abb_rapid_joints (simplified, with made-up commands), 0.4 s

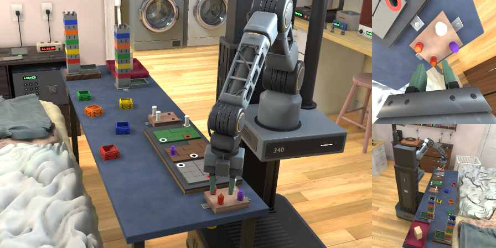R joints 43 35 98 0 46 -18, 411 -325 71, 0 0 -100, 42 91 0, 35. Torso joints 358. Base. Camera 1347 -699 707, -87 25 -42, 27 96 3
MoveAbsJ [42.8,35.2,98.4,0.1,46.4,-17.8], v10, fine, tool0;
g_MoveTo 35.4;
Set_torso [358.5];
Set_base [0.0,0.0,0.0];

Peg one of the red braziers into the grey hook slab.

MoveAbsJ [42.9,36.3,98.4,0.2,45.3,-18.0], v20, fine, tool0;
